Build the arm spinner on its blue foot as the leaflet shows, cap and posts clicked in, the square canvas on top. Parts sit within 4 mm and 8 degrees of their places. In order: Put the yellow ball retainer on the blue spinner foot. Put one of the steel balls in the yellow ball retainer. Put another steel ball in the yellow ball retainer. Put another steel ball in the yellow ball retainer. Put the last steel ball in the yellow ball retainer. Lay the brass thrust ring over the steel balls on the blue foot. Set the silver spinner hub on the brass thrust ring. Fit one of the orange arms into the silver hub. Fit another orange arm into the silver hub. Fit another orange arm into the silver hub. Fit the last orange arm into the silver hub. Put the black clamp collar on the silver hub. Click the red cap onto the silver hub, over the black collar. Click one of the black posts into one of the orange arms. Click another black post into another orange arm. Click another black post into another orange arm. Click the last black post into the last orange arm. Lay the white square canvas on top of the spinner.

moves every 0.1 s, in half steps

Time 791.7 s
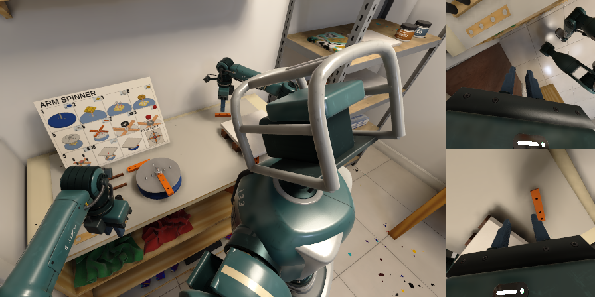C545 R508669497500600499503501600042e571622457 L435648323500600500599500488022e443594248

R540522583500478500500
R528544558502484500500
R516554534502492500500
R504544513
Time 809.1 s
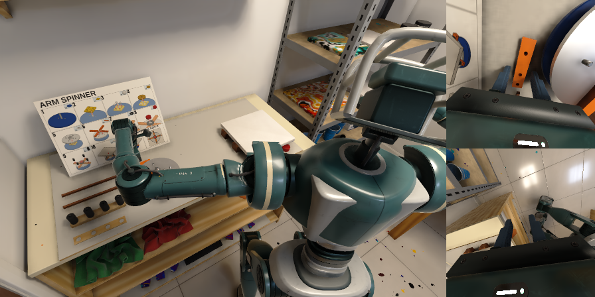C545 R647648438500600500539500408034e705613395 L416690411500600500556500417042e449625344

hold
L500500500500500500471
hold
hold
hold
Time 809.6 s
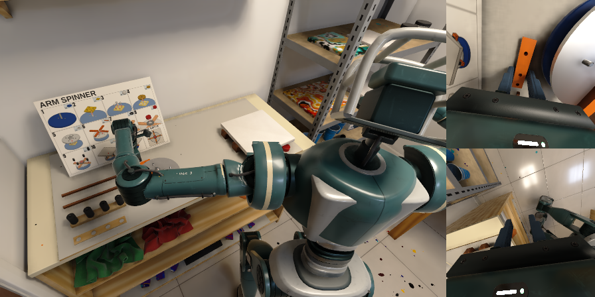C545 R647648438500600500539500408034e705613395 L416690411500600500556500417024e449625344

hold
hold
hold
hold
L500486500
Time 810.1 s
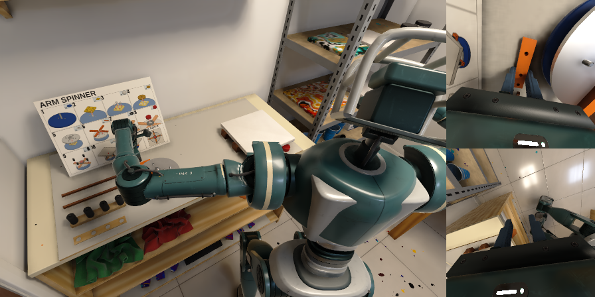C545 R647648438500600500539500408034e705613395 L416690411500600500556500417021e449625344

L500470500
L500448500
L500430500
L508414499
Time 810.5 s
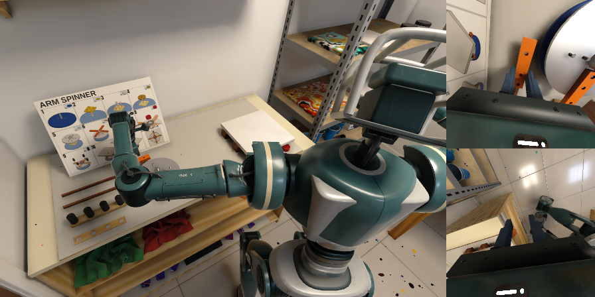C545 R647648438500600500539500408034e705613395 L416680411500600500556500417021e449625343

L520412497e502508498
L549432492
L579458487
L596482482
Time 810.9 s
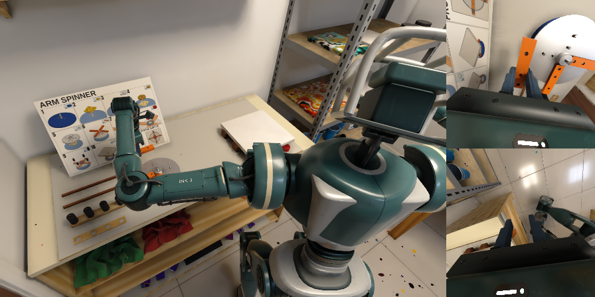C545 R647648438500600500539500408034e705613395 L426665409499600500555501417021e450628339

L602496481
L604502481
L600506481e507496466
L585516484e505492471
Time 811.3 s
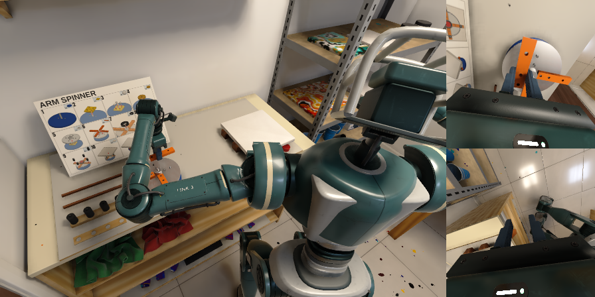C545 R647648438500600500539500408034e705613395 L444665406499600500555501417021e452630332

L565528487
L537532494
L516530497
L504518499
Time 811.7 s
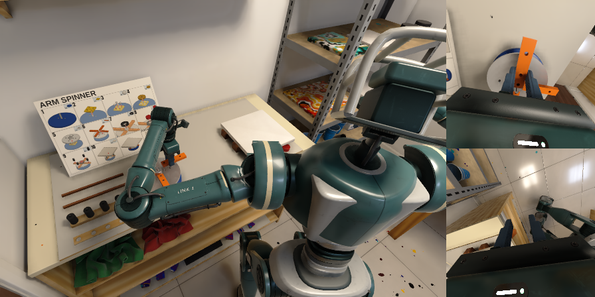C545 R647648438500600500539500408034e705613395 L455670404500600500555500417021e452629330

hold
hold
hold
L497508496502500500500
L495514493
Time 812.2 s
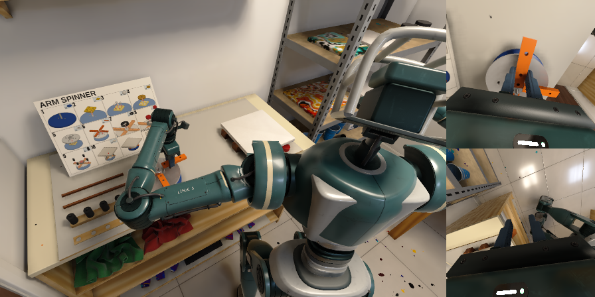C545 R647648438500600500539500408034e705613395 L455672403500600500555500417021e453629329

L495516493
L498516498
L500516500
L500514500
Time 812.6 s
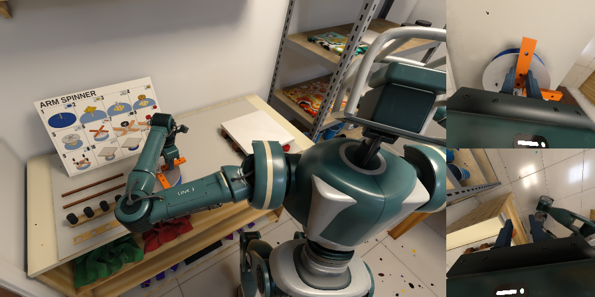C545 R647648438500600500539500408034e705613395 L454676403500600500555500417021e453629327

L500512500
L500512500
hold
hold
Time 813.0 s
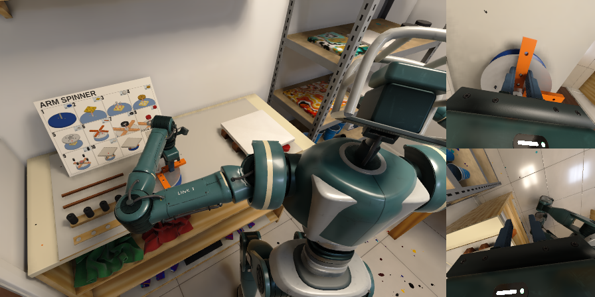C545 R647648438500600500539500408034e705613395 L454678403500600500556501417021e453629327

hold
L502502500502500500513
hold
hold
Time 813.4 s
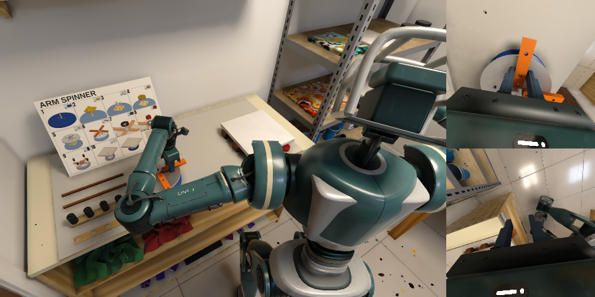C545 R647648438500600500539500408034e705613395 L454678403499600501555501417030e453629327

hold
L500498500
L500486500
L503470504500498500466
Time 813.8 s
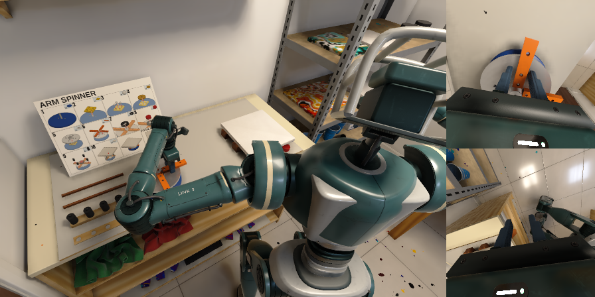C545 R647648438500600500539500408034e705613395 L454677402500600501555501417034e453629327

L523460514e493498521
L545460529e488492538
L570474543498502500500e481478558
L585490551e482472574
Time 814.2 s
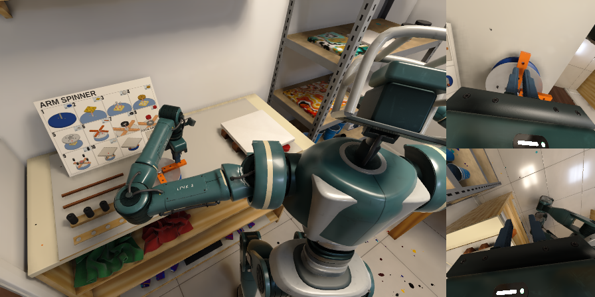C545 R647648438500600500539500408034e705613395 L461670406500600501556501417010e451627334

L594498555500502498500
L595498557502502498500
L596502555500502498500
L596502555
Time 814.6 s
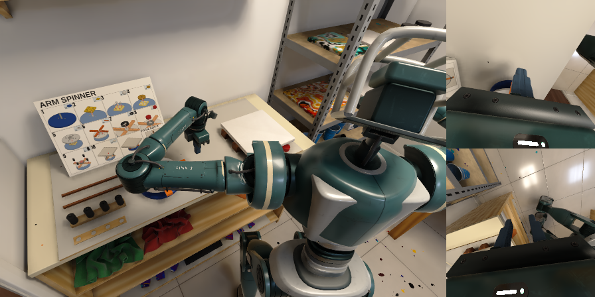C545 R647648438500600500539500408034e705613395 L483669420500600500555500416000e449619352

L596500553500502498500
L597500549
L600500540500502498500
L605500531
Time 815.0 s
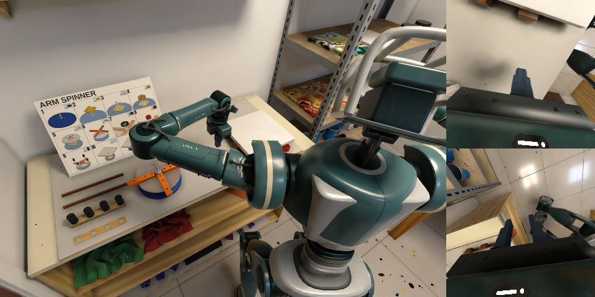C545 R647648438500600500539500408034e705613395 L501669429500600500554500416000e453611374

L607500521502502500500e544468594
L607500511502502500500e547468586
L608500500
L609500494500502498500
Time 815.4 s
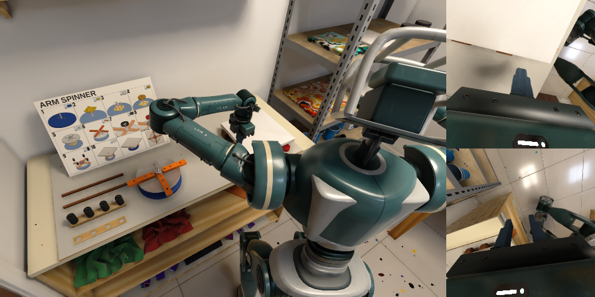C545 R647648438500600500539500408034e705613395 L526669432499600500553501415000e463605393

L610500490
L608498490500502498500
L608500490e583480571
L606500493500502500500
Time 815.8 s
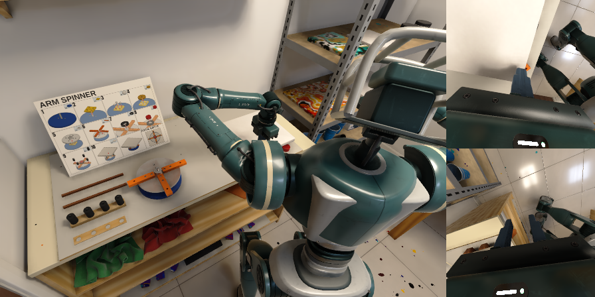C545 R647648438500600500539500408034e705613395 L549669430500600500552500414000e478601409

L596504492500502500500
L580510493500502498500
L552516495
L528520497
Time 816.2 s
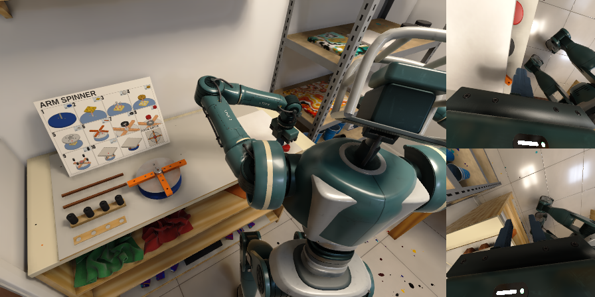C545 R647648438500600500539500408034e705613395 L566671429500600500551500414000e493601419

L510514498
hold
hold
L500500500
L500502502
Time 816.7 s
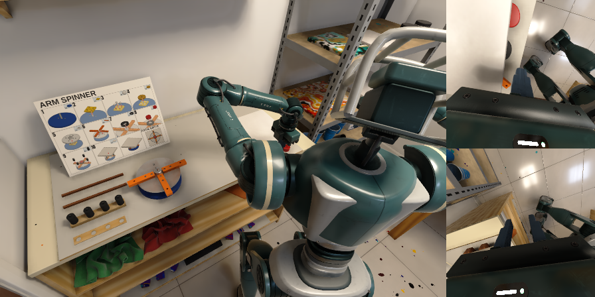C545 R647648438500600500539500408034e705613395 L567673428500600500551500414000e494602419

L501512508
L500522514
L499530520
L496532525
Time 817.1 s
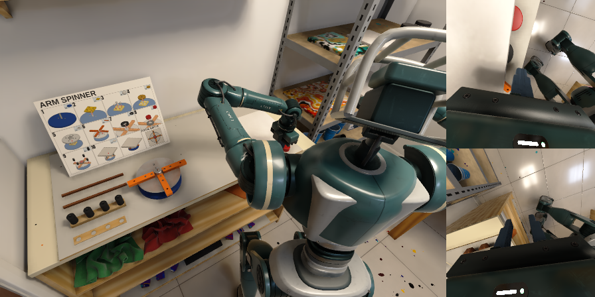C545 R647648438500600500539500408034e705613395 L567677431500600500551500414000e495604420

L492524528
L486510529
L484502527
L482500527
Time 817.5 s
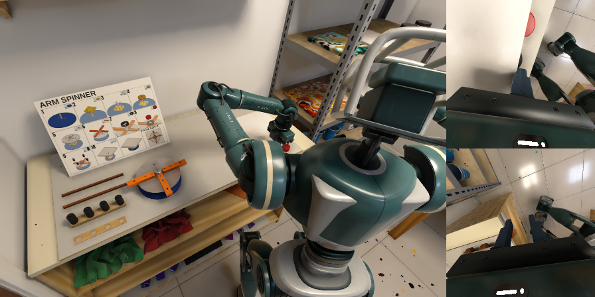C545 R647648438500600500539500408034e705613395 L565680436500600500551500414000e494606420

L483502529e495496497
L483502531
L484500527
L487500522
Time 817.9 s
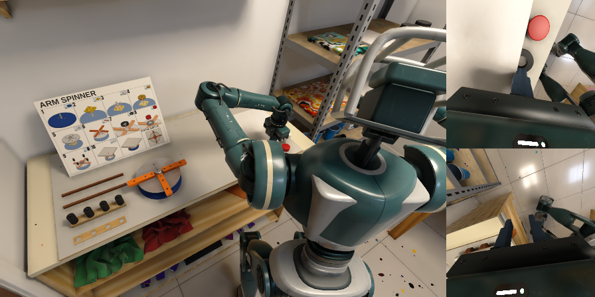C545 R647648438500600500539500408034e705613395 L562680443500600500551499414000e492606419

L494500511
L497500505
hold
L500500500
L502498500
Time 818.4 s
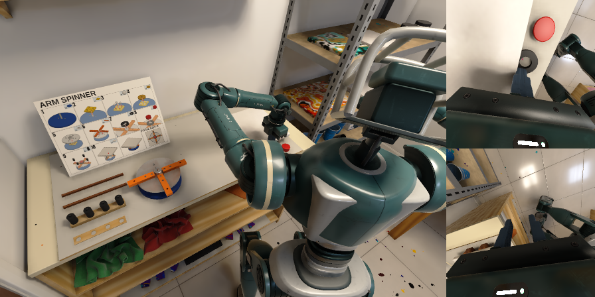C545 R647648438500600500539500408034e705613395 L561680444500600500551500414000e492606419

L503486495
L505472491500502500500
L503458491500506500500
L497452492500516500540
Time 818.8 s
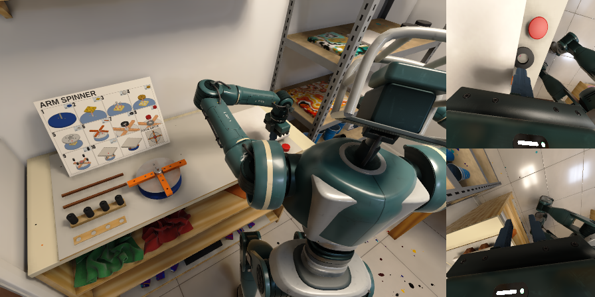C545 R647648438500600500539500408034e705613395 L561673443500600500548500412000e491604419

L490464487500538500540
L485484480500558500540
L482500479500570500535
L482506477500572500500
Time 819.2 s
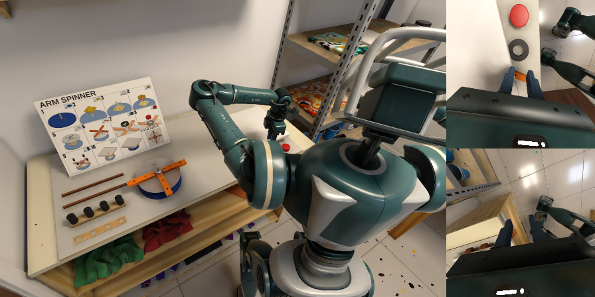C545 R647648438500600500539500408034e705613395 L559670439500600500514500401025e488603416

L482508477500572500500e482504489
L482508477500572500500
L480508479500574500500
L480508477500574500500
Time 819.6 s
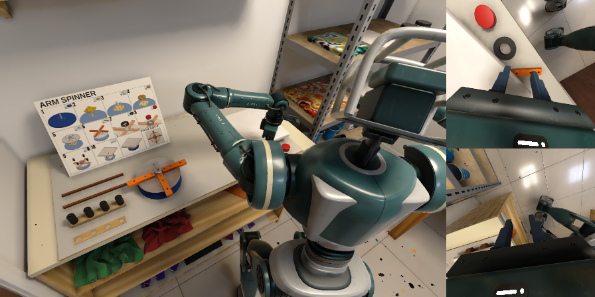C545 R647648438500600500539500408034e705613395 L555672435500600500463500407042e483604414

L482508477500572500500
L482508477500572500500
L482508479500572500500e484502487
L482508479500572500500
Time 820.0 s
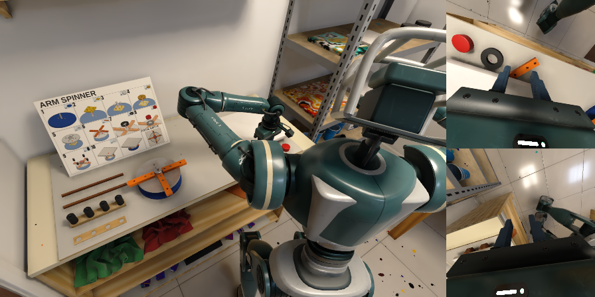C545 R647648438500600500539500408034e705613395 L551673430500600500421500438042e479606411

L482508477500572500500
L480508477500572500500
L482512479500568500500
L485516480500562500500
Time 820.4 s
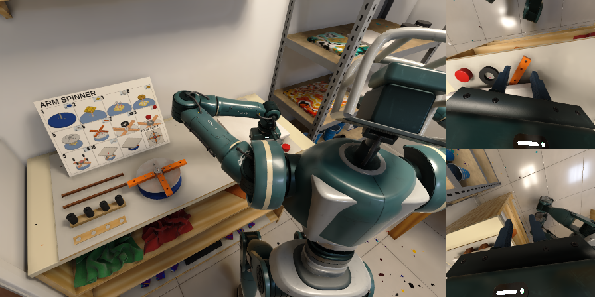C545 R647648438500600500539500408034e705613395 L546676425500600500400500491042e474608407

L489522486500544500500
L494522491500526500500
L497514496500512500500
hold
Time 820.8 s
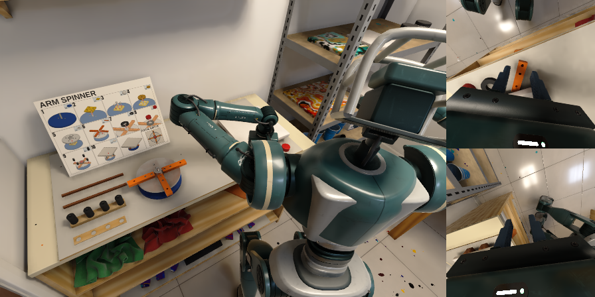C545 R647648438500600500539500408034e705613395 L545679423500600500400500508042e473610406

hold
hold
L497516505
L495530507
L497538505e505510505
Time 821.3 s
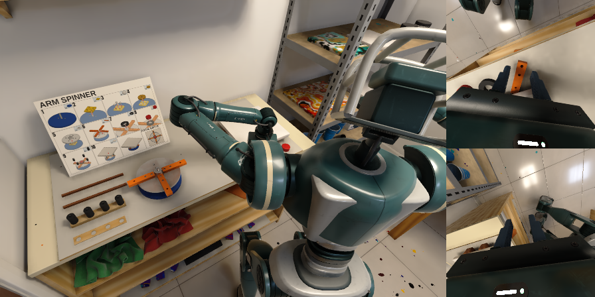C545 R647648438500600500539500408034e705613395 L545681424500600500400500508042e473612406

L498536502500502500500
L500532500
L500526500
L500514500
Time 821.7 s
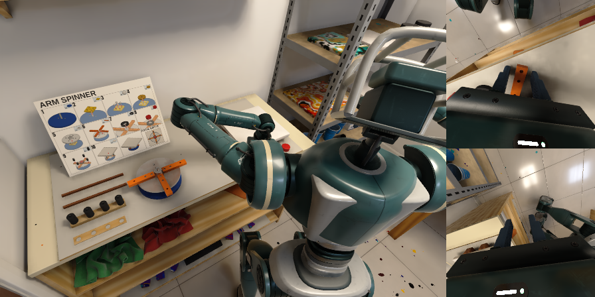C545 R647648438500600500539500408034e705613395 L544689424500600500400500509042e473614408

hold
hold
L500500500500500500471
hold
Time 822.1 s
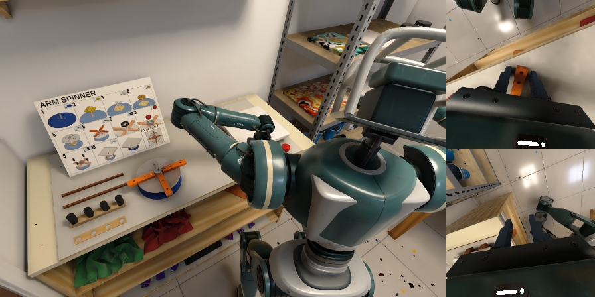C545 R647648438500600500539500408034e705613395 L544690424500600500400500509038e473615408

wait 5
L500500500500500500490
hold
hold
hold
hold
L502486498
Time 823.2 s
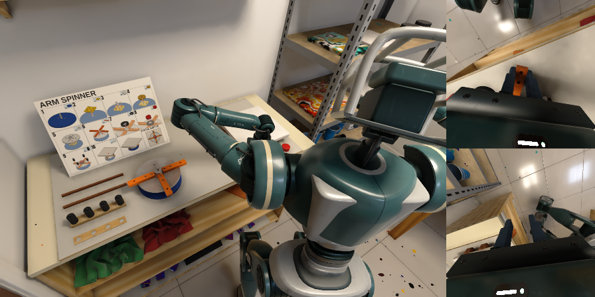C545 R647648438500600500539500408034e705613395 L544690424500600500400500509021e473615408

L505474491
L514478475
L522488462
L522482462
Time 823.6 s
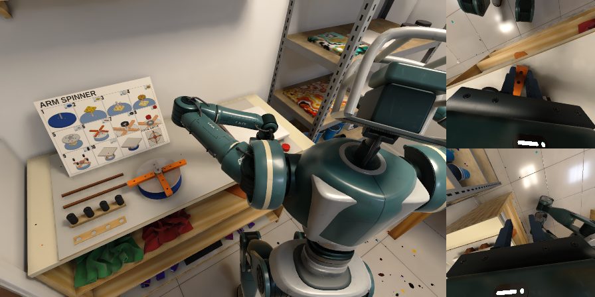C545 R647648438500600500539500408034e705613395 L547686420500600500400500509021e474613408

L515466471
L498440490500498500500
L479424508500496500500
L446438527498490500500
